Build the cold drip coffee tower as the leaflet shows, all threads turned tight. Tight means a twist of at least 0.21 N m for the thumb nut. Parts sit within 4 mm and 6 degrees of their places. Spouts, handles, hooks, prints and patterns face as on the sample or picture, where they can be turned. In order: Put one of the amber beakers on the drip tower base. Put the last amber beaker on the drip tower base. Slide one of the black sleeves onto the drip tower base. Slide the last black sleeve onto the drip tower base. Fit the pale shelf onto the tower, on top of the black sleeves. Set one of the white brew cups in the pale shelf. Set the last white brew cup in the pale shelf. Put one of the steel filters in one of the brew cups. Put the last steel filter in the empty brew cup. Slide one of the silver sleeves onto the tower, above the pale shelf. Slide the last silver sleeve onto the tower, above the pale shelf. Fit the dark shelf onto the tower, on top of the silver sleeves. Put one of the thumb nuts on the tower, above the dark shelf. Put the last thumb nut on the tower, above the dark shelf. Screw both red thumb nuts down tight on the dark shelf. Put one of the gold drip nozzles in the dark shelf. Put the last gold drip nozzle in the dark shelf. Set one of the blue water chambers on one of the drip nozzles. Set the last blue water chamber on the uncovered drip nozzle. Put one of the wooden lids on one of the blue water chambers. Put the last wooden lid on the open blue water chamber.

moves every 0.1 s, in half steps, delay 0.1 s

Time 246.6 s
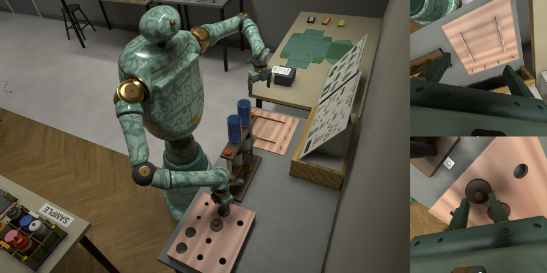C545 R484780419500600500554500416038e416701413 L541731562501600500589499546100e524668632

hold
R500516500
R500532500500502500500
R498532501
R500524500
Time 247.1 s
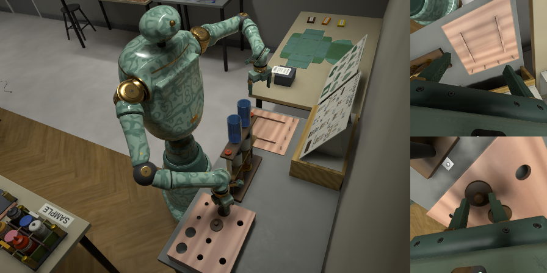C545 R484783419500600500554500416038e416703414 L541731562501600500589499546100e524668632

R500514500500500500500
hold
hold
R498498501500500500462
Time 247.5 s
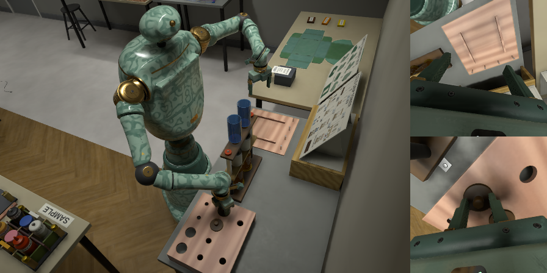C545 R484787419500600500554500416038e417705416 L541731562501600500589499546100e524668632

hold
hold
hold
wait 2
R500482500
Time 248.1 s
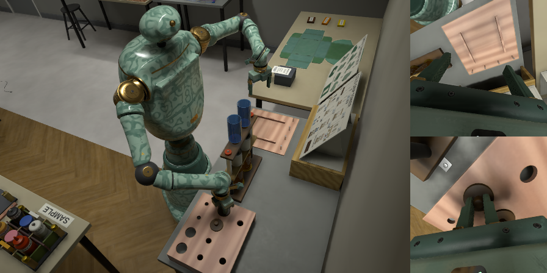C545 R484787419500600500554500416019e417705416 L541731562501600500589499546100e524668632

R498462501
R498434501
R500408500
R500396500
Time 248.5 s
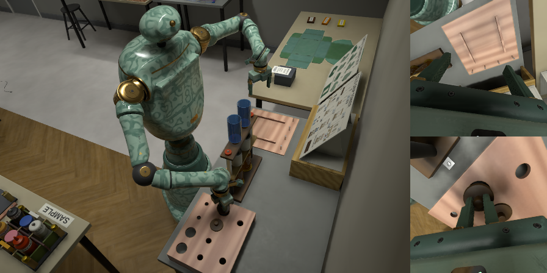C545 R484776419500600500554500416019e415699411 L541731562501600500589499546100e524668632

R500392500
R500390500
R501390502
R507390505
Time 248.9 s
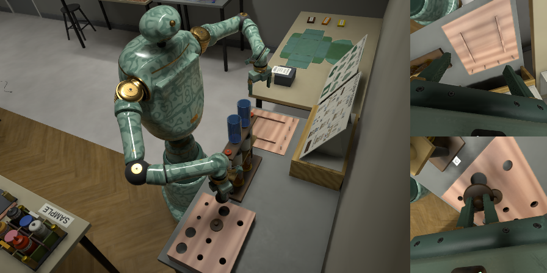C545 R484752419500600500553499415019e413688406 L541731562501600500589499546100e524668632

R513390507
R522394513
R530398521
R542406526
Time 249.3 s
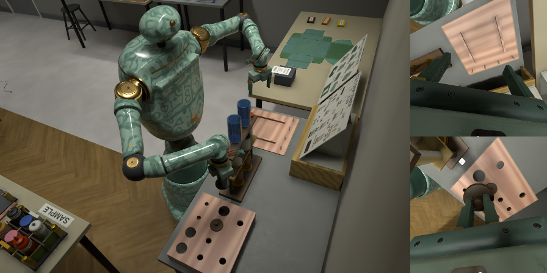C545 R487731421500600500553500415019e417679404 L541731562501600500589499546100e524668632

R553414534
R559420542
R558424549
R549424558
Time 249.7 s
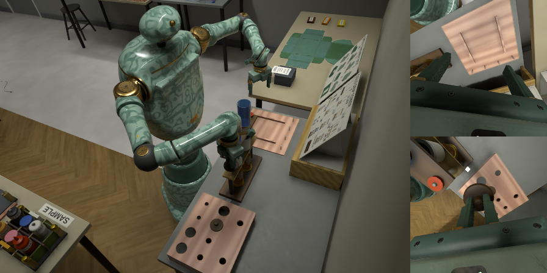C545 R498712428499600500553500415019e430669406 L541731562501600500589499546100e524668632

R536424567
R519426573500498500500
R504428579
R493432584
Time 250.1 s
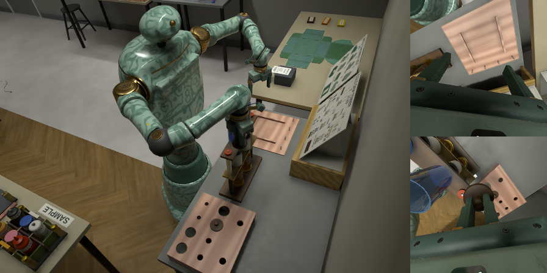C545 R506695443499600499554500416019e443659413 L541731562501600500589499546100e524668632

R484438584
R482454576
R485474564
R492500538
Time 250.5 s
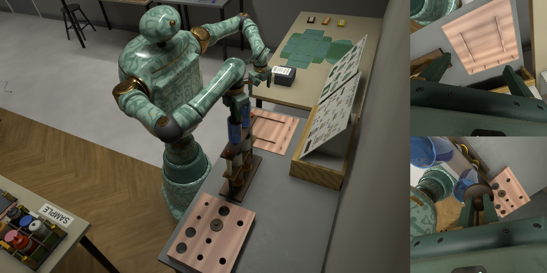C545 R503682462500600499554500416019e451651420 L541731562501600500589499546100e524668632

R496518515
R499516503
hold
hold
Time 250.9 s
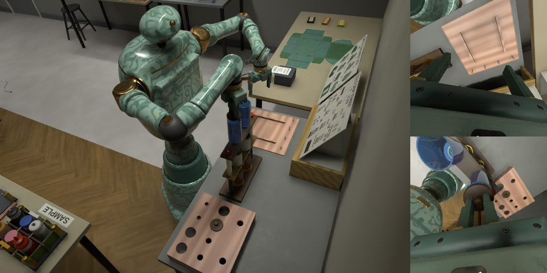C545 R502684466499600500554500416019e452653420 L541731562501600500589499546100e524668632

hold
R498502501
R497506499
R497512499
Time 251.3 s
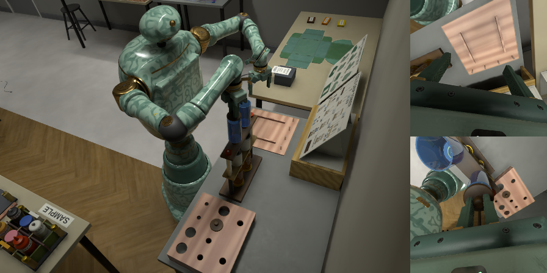C545 R502685466499600500554500416019e452653420 L541731562501600500589499546100e524668632

R497514499
R500514500
R500512500
hold
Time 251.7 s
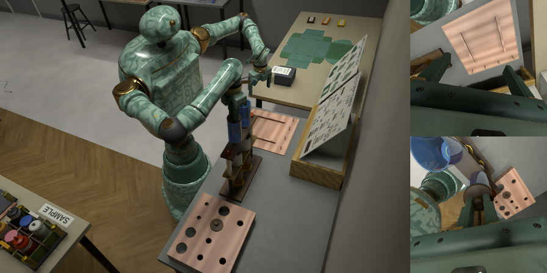C545 R502688466499600500554500416019e452656419 L541731562501600500589499546100e524668632

hold
R498500501
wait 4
R498502501
hold
hold
R500500500
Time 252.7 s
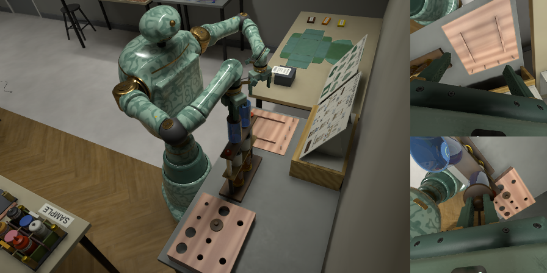C545 R502688466500600499554500416019e452656419 L541731562501600500589499546100e524668632

hold
hold
hold
R498500501500500500516
hold
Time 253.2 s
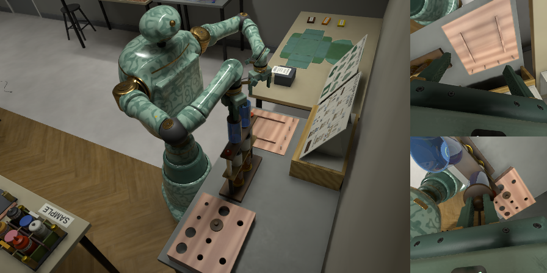C545 R502688466499600499554500416019e452656419 L541731562501600500589499546100e524668632

hold
hold
R500492500
R498478501
R497466499
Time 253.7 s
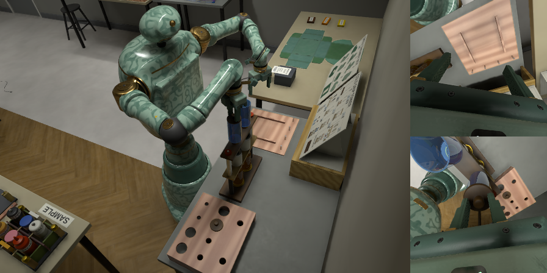C545 R502688466499600500554500416035e452656420 L541731562501600500589499546100e524668632

R496458491
R490470476500500500504
R481510458
R476548447
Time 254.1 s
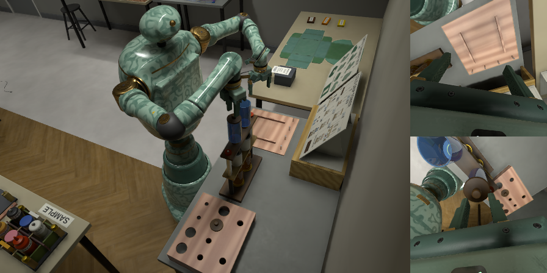C545 R501681462499600500554500416039e448651417 L541731562501600500589499546100e524668632

R475574441
R475586441
R474590444
R475588445
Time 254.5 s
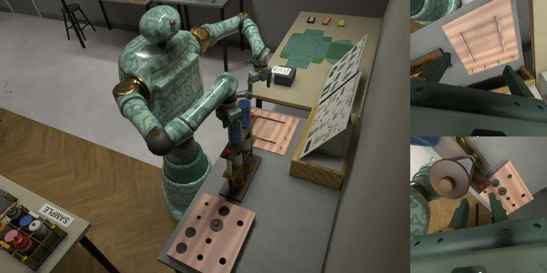C545 R495698449499600500554500416039e437664409 L541731562501600500589499546100e524668632

R475588445
R474590444
R474590444
R477588445
